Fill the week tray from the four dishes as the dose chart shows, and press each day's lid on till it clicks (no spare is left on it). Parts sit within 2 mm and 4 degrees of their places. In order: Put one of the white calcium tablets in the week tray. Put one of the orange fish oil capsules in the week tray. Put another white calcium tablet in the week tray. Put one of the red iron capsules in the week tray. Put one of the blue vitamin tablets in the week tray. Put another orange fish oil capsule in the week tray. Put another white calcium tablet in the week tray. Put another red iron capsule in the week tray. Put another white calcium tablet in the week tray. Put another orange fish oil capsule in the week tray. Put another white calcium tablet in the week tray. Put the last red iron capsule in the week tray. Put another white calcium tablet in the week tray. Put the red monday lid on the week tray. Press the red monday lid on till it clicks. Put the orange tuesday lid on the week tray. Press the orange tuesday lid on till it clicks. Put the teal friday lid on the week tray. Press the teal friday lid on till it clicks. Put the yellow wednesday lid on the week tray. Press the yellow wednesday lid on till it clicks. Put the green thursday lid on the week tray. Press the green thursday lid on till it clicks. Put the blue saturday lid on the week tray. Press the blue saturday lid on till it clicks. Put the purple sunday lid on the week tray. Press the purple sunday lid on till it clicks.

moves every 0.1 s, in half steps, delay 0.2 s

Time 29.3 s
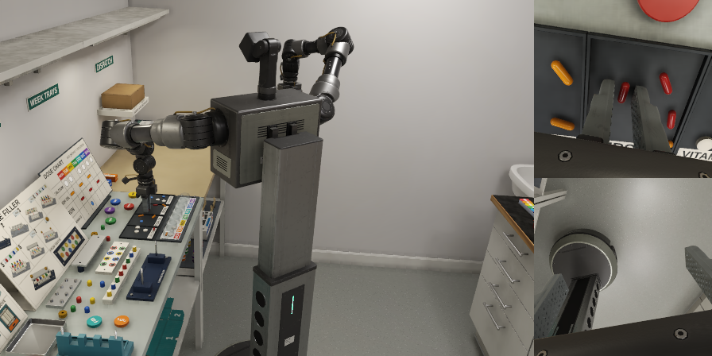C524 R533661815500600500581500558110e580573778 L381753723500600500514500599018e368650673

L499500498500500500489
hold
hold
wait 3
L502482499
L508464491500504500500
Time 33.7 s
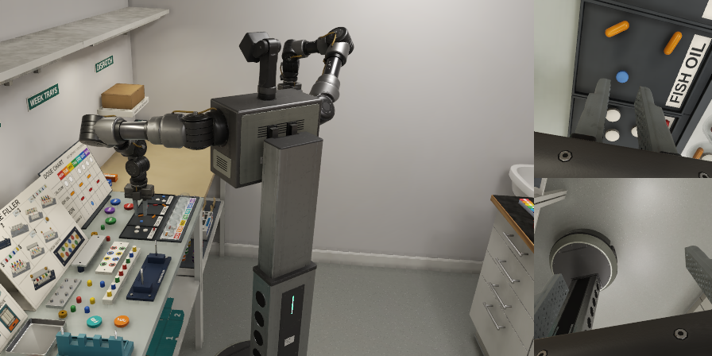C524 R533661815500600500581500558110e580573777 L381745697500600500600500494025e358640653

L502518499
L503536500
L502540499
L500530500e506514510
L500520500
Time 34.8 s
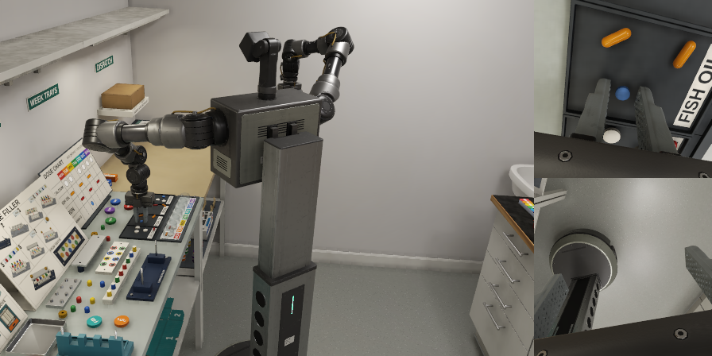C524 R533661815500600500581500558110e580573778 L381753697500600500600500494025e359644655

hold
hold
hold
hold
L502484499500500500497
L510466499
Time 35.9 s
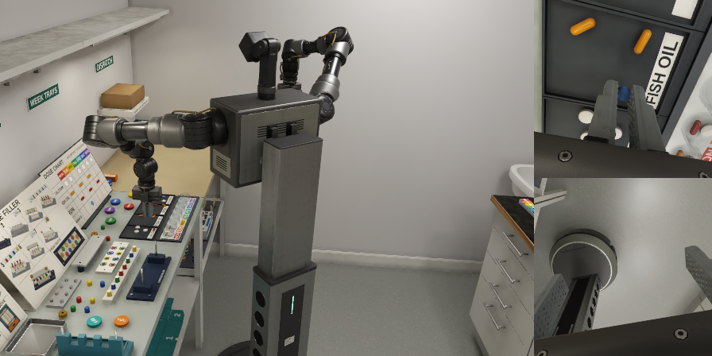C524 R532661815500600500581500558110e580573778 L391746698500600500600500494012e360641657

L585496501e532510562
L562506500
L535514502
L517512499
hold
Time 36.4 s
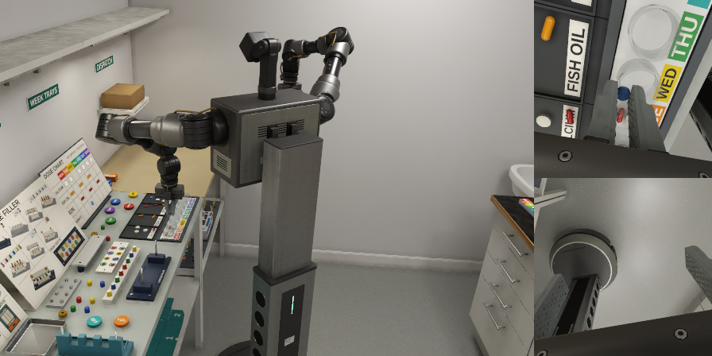C524 R533661815500600500581500558110e580573778 L412744699500600500600500494012e366644672

L499500498
hold
hold
L500500500500500500508
hold
hold
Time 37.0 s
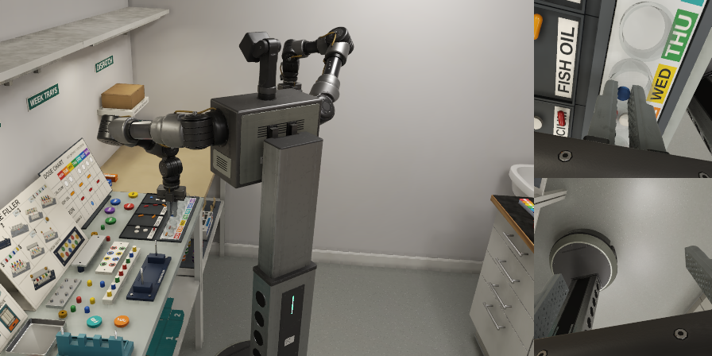C524 R533661815500600500581500558110e580573778 L413745699500600500600500494012e367645673

hold
hold
hold
hold
hold
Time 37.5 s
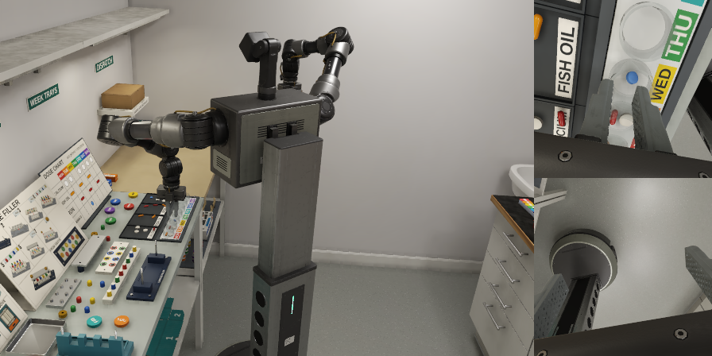C524 R533661815500600500581500558110e580573778 L413745699500600500600500494020e367645673

hold
L496492501500500500503
L485486504
L461486512500510500500
L433494520500524500500
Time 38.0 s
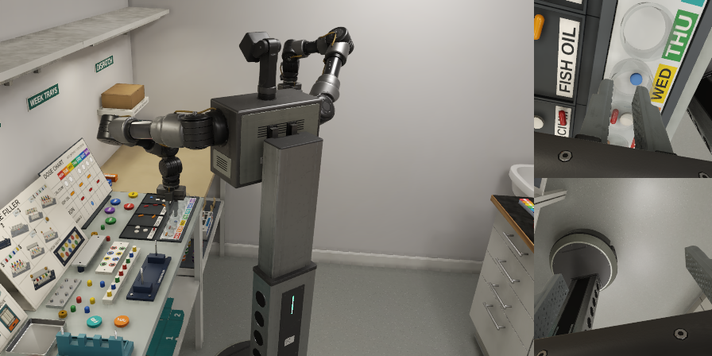C524 R533661815500600500581500558110e580573778 L413744699500600500600500494020e367645673

L417504526500536500500
L414508525500540500500
L429508521500538500500
L448506515500532500500
L474504506501520502500
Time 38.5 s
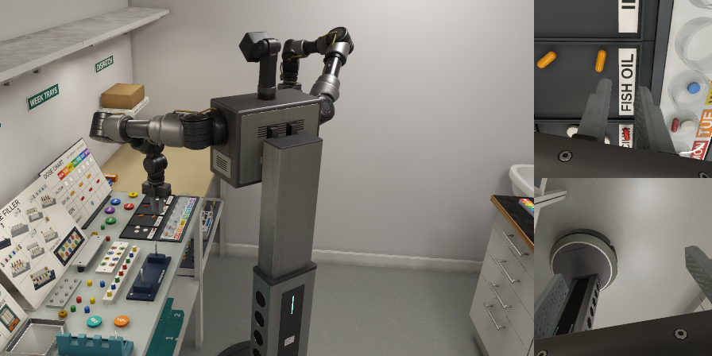C524 R532661815500600500581500558110e580573778 L395744704500600500595500469023e363641666

L493500504
hold
hold
hold
L504512505500506500500
L506522510500510500500
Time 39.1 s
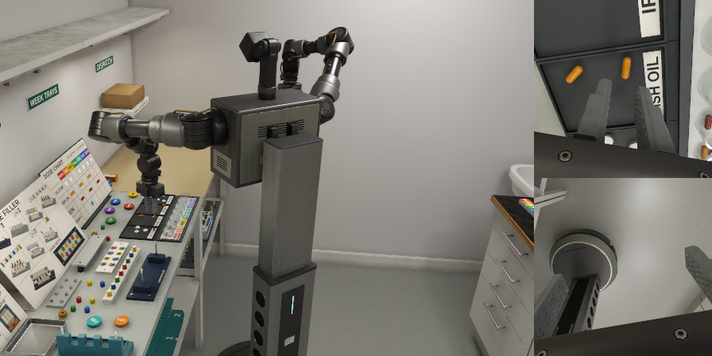C524 R533661815500600500581500558110e580573778 L390745706500600500591500458023e362640665

L505526509
L503520503
L500522500
L500524500
L499520498
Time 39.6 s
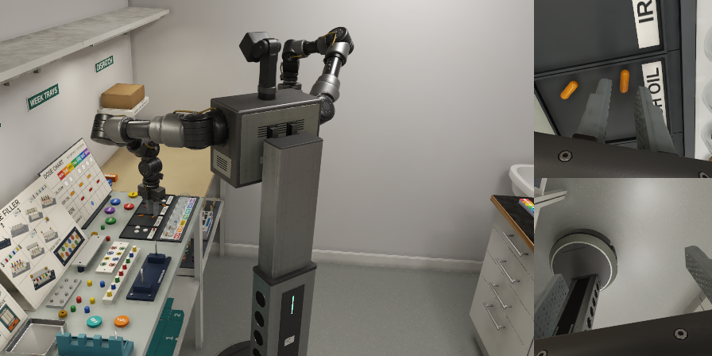C524 R533661815500600500581500558110e580573778 L391750707500600500589500454023e363643667

L500510500
hold
hold
L500500500500500500484
hold
hold
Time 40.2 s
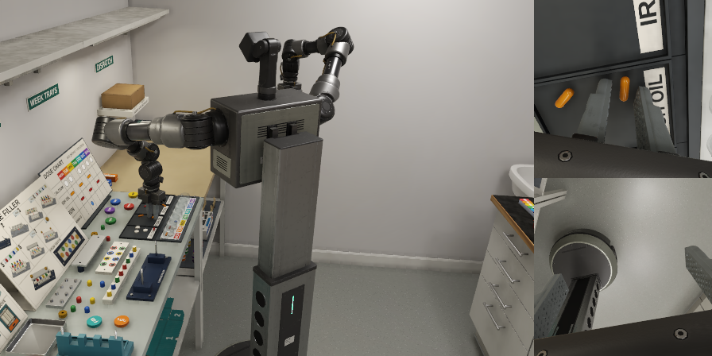C524 R533661815500600500581500558110e580573778 L391753707500600500589500454023e364646667

hold
hold
hold
L503482497
L510464494500498500500e493472498
L543452482500488500500e497470505
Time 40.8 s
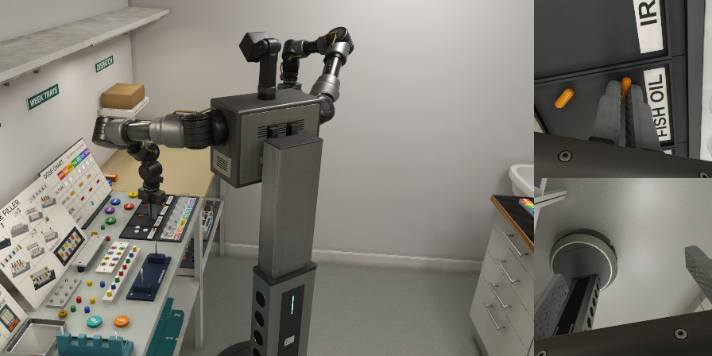C524 R533661815500600500581500558110e580573778 L391753707500600500589500454007e364646667

L575456465500474500500e503486510
L593470461500460500500e507500518
L587486460499454498500
L565504471499456498500
L538514483499464498500
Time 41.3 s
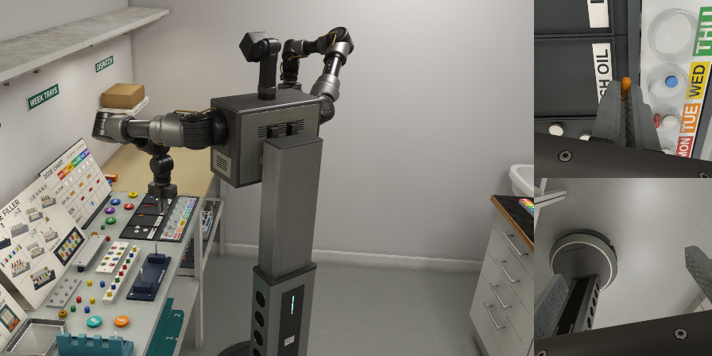C524 R533661815500600500581500558110e580573778 L406744701500600500596501473007e364641669

L515514493500478500500
hold
hold
L502500499
hold
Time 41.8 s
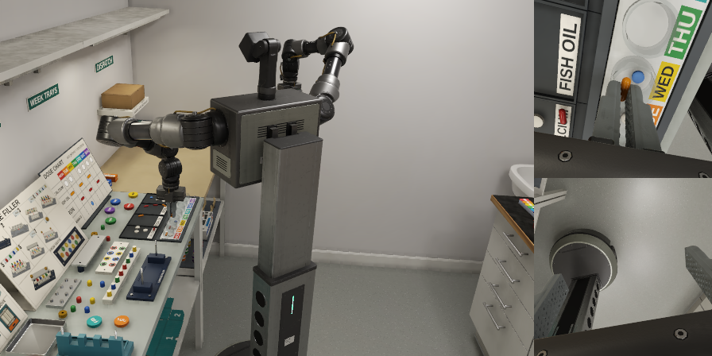C524 R532661815500600500581500558110e580573777 L413745698500600500600500494007e367646672

L500500500500500500508
hold
hold
hold
hold
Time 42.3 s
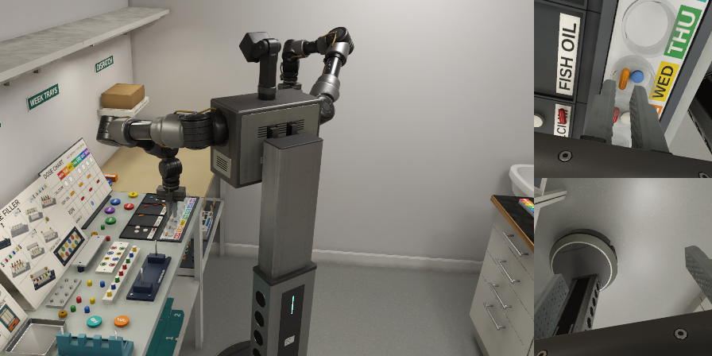C524 R533661815500600500581500558110e580573777 L413745698500600500600500494015e367646672

hold
hold
hold
hold
hold
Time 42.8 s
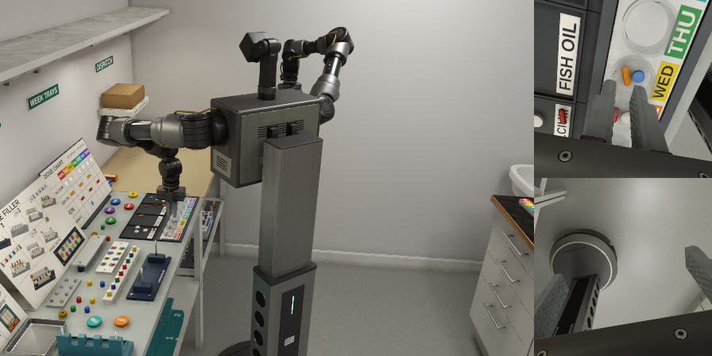C524 R533661815500600500581500558110e580573777 L413745698500600500600500494015e367646672

L497492497500500500514
L492486494
L472486479500506500500
L452492465500514500500
L436500452500522500500
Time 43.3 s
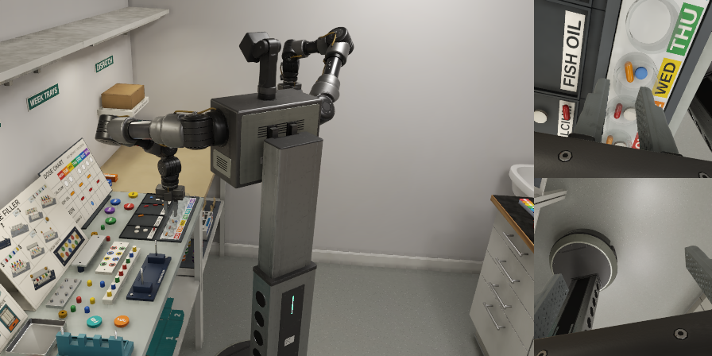C524 R533661815500600500581500558110e580573777 L412744697500600500600500494029e366645671

L432504447500526500500
L430506449500526500500e469482416
L433506452500526500500
L448506463500522500500
L464504473500518500500
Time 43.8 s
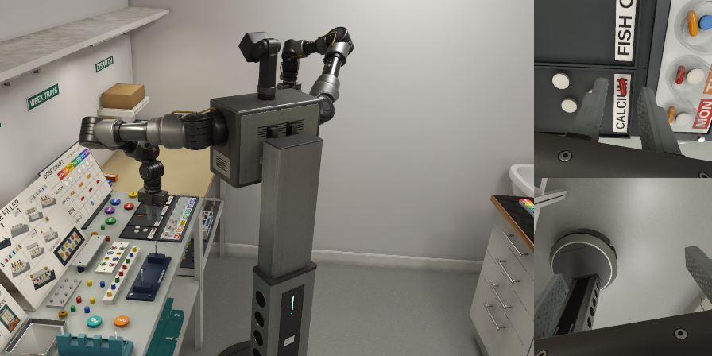C524 R532660815500600500581500558110e580573778 L396744685500600500597500474029e358641652

L483502486500512500500
hold
hold
L500500500
hold
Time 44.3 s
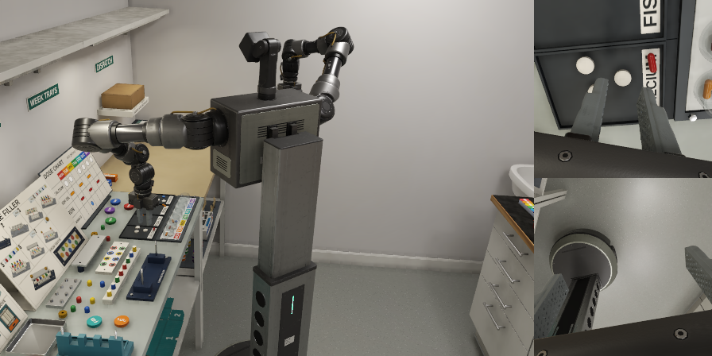C524 R533661815500600500581500558110e580573778 L389745680500600500593500463029e356640642

L500510500
L500528500
L500538500
L500536500
L498524501
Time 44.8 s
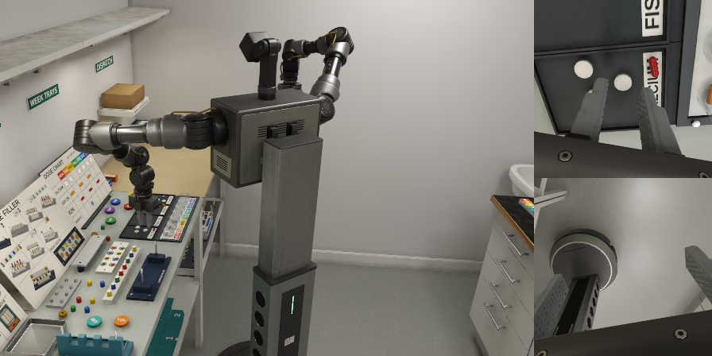C524 R533661815500600500581500558110e580573778 L389748680500600500593500463029e356641642

L500514500
L500508500
hold
hold
hold
